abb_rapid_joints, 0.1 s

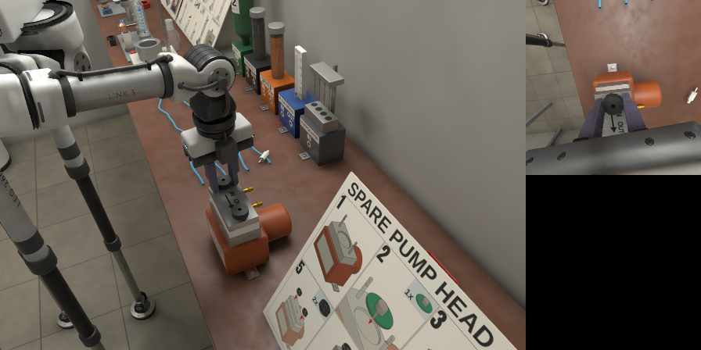R joints 99 109 -87 131 107 -80 95, 543 -188 144, -1 1 -100, 90 43 0, 29. Torso joints 621. Base. Camera 601 -773 662, 2 75 -66, 100 -7 -5
MoveAbsJ [99.2,108.6,-87.0,130.5,107.0,-80.3,94.9], vmax, fine, tool0;
g_MoveTo 28.6;
Set_torso [621.4];
Set_base [0.0,0.0,0.0];

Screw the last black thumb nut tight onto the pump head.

MoveAbsJ [99.4,106.8,-86.2,130.8,106.0,-81.8,104.1], vmax, fine, tool0;
g_MoveTo 17.8;
Set_base [-0.2,-0.1,0.0];
